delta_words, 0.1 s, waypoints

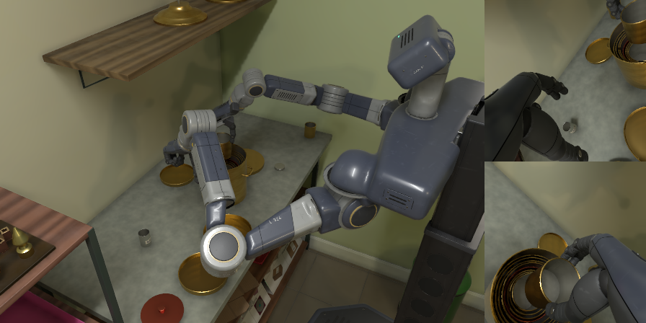R -83 729 1157, 0 100 0, -94 0 33, 64, tips 16 7 124, 24 87 126, 6 86 125, -10 43 56, -22 42 51. L -163 681 911, 0 100 0, 61 0 -80, 87, tips 15 4 125, 24 -98 126, 6 -98 125, -10 -40 66, -21 -39 60. Base. Camera 970, -1 58 81, 100 1 0

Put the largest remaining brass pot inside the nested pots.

R down 17 away 1 tipaway 0 close 14t501528497i498486499m500486498r500500500l501499501 L down 1 away 1 tipaway 0 open 1t500501500i500500500m500500500r500500499l500500499 B500500500
